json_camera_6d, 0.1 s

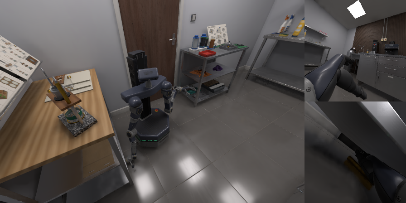R -392 771 1329, -50 80 32, -76 -23 -61, 30, tips 56 103 74, 27 144 97, 4 153 102, -18 145 98, -40 123 85. L 472 -96 1419, 40 74 -54, -69 63 35, 96, tips 15 12 123, 21 -106 124, 4 -106 125, -13 -107 122, -28 -104 102. Base. Camera 1385, -5 -78 -62
{"right": {"position": [-0.392, 0.771, 1.329], "rotation": [0.418, 0.551, -0.722, -0.756, -0.230, -0.613], "gripper": 0.030, "thumb": [0.056, 0.103, 0.074], "index": [0.027, 0.144, 0.097], "middle": [0.004, 0.153, 0.102], "ring": [-0.018, 0.145, 0.098], "little": [-0.040, 0.123, 0.085]}, "left": {"position": [0.472, -0.096, 1.419], "rotation": [-0.601, -0.237, -0.764, -0.691, 0.634, 0.347], "gripper": 0.096, "thumb": [0.015, 0.012, 0.123], "index": [0.021, -0.106, 0.124], "middle": [0.004, -0.106, 0.125], "ring": [-0.013, -0.107, 0.122], "little": [-0.028, -0.104, 0.102]}, "base": [0.000, 0.000, 0.000]}

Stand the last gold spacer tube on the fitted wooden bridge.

{"right": {"position": [-0.392, 0.769, 1.327], "rotation": [0.417, 0.551, -0.722, -0.756, -0.230, -0.613], "gripper": 0.030, "thumb": [0.056, 0.103, 0.074], "index": [0.027, 0.143, 0.097], "middle": [0.004, 0.152, 0.103], "ring": [-0.018, 0.145, 0.097], "little": [-0.040, 0.122, 0.085]}, "left": {"position": [0.472, -0.096, 1.419], "rotation": [-0.601, -0.236, -0.764, -0.691, 0.634, 0.347], "gripper": 0.096, "thumb": [0.015, 0.012, 0.123], "index": [0.021, -0.106, 0.124], "middle": [0.004, -0.106, 0.125], "ring": [-0.013, -0.107, 0.122], "little": [-0.028, -0.104, 0.102]}, "base": [0.000, 0.000, 0.000]}
